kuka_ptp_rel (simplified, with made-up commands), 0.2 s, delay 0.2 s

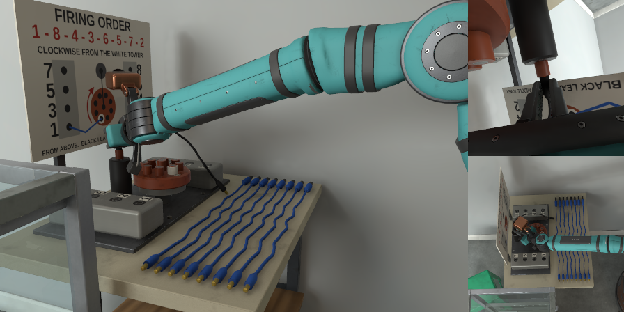R joints 28 24 84 -78 24 87, 911 -556 954, 56 -75 -36, 80 60 0, 12. Camera 571 387 1142, 5 -97 -22, -100 -5 0

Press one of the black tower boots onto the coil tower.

PTP_REL {A1 0.01, A2 0.00, A3 -0.02, A4 0.15, A5 -0.04, A6 -0.11}
GRIP(0.3)
